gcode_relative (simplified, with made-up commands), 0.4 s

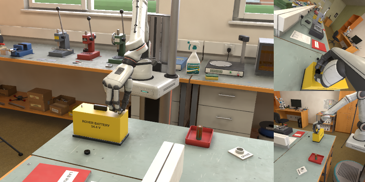R 600 218 159, 1 1 -100, 99 -14 0, 15, tips 21 48 176, 34 84 178, 8 84 177, -14 61 79, -31 60 72. Base. Camera 1650 928 686, -81 -48 -33, -52 85 2

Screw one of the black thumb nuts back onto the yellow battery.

G91 G1 X1.2 Y0.8 Z-0.9 A-0.2 B0.2 C-31.3 S0.7
M100 (thumb) 0.4 -3.2 0.5
M100 (index) 0.7 1.1 0.4
M100 (middle) 0.5 1.2 0.7
